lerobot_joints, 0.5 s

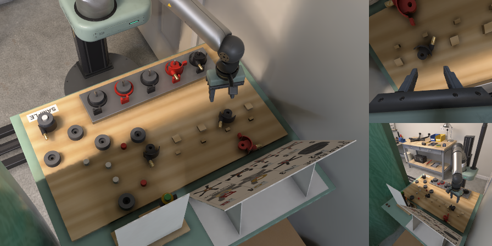R joints -5 46 21 68 -17 66 43, 664 185 892, 5 2 -100, -28 -96 -3, 59. Torso joints 422. Camera 1214 -358 1988, -41 30 -86, 49 87 7
{"j1.pos": -4.6, "j2.pos": 45.7, "j3.pos": 21.3, "j4.pos": 68.4, "j5.pos": -16.6, "j6.pos": 65.6, "j7.pos": 42.6, "grip.pos": 53, "t1.pos": 422.4}

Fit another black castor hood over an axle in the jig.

{"j1.pos": -8.1, "j2.pos": 55.0, "j3.pos": 18.9, "j4.pos": 54.9, "j5.pos": -16.3, "j6.pos": 71.9, "j7.pos": 46.3, "grip.pos": 53, "t1.pos": 422.4}
